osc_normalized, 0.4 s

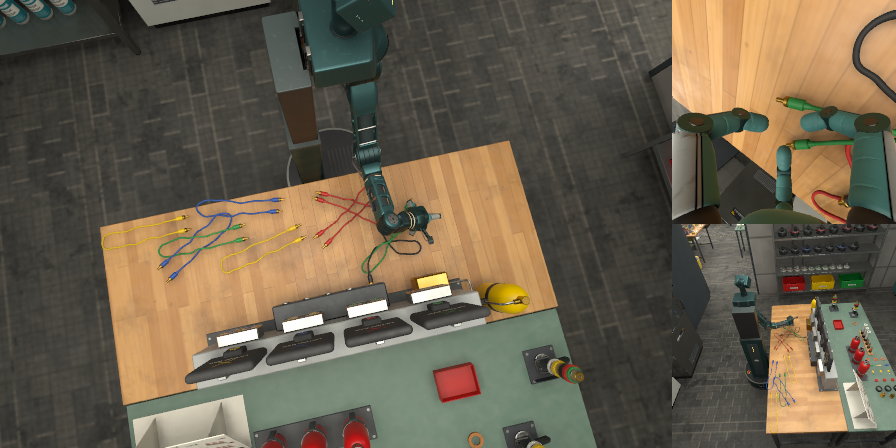R 263 -405 65, 43 15 -89, -89 19 -41, 41, tips 0 -28 137, 25 15 137, -25 15 137. Base. Camera -111 -565 1482, 3 14 -99, 98 -21 0

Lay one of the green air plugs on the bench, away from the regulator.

[-0.046, -0.071, -0.082, -0.232, -0.285, 0.504, 0.56, 0.000, 0.011, 0.002, -0.008, -0.001, -0.001, 0.012, 0.000, -0.001, 0.000, 0.000, 0.000]
